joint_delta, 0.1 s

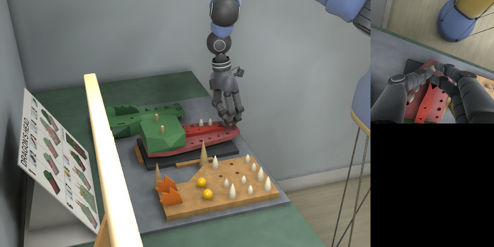R joints 120 43 -121 128 -66 17 57, 576 -195 85, -10 8 -99, -42 90 11, 0, tips 0 -11 175, 15 14 178, -15 4 175. Torso joints 632. Base. Camera 870 1090 809, -10 -87 -49, -99 13 -3

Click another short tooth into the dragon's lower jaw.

R501500501501499500501500t500505498i500493498m500499500 B500500500
